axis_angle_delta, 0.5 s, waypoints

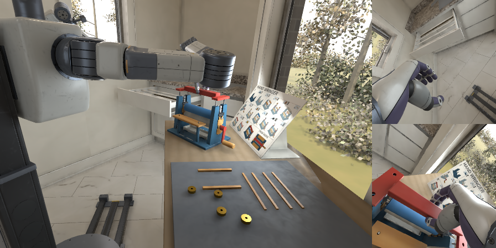R 596 -325 1079, 0 0 -100, 95 -32 0, 28, tips 16 25 124, 24 68 125, 7 68 125, -10 43 56, -22 42 51. L 472 350 1219, 0 0 -100, -98 -20 0, 42, tips 15 -18 125, 21 -75 125, 4 -76 125, -12 -76 122, -27 -78 109. Base. Camera -301 -707 1258, 83 43 -35, 47 -88 4

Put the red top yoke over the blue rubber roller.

right position: 0.1 0.1 -0.5; rotation: -0.13 0.02 -0.99 0.7; gripper: 1.4; thumb: 0.4 3.3 -1.3; index: -0.3 -1.7 -0.5; middle: -0.1 -1.6 -0.7; ring: 0.0 -0.1 0.0; little: 0.1 0.0 0.1
left position: 0.0 0.0 0.0; rotation: -0.90 -0.43 0.05 0.3; gripper: 4.2; thumb: 0.0 0.1 0.0; index: 0.0 0.1 0.1; ring: 0.0 0.0 0.0
base: 0.0 0.0 0.0
